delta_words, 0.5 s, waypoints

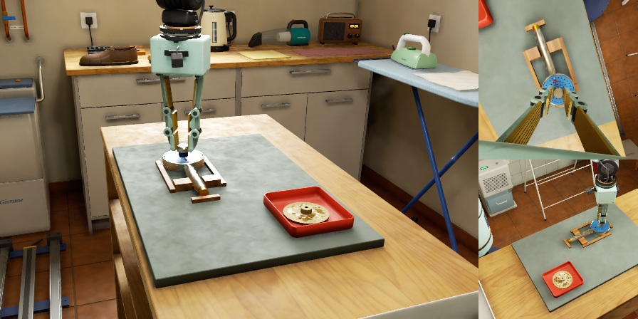R -124 398 1123, 0 100 0, -99 0 15, 28. Camera 483, 1 37 93, 100 -2 0

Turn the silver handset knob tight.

R right 0 tipaway 0 open 15
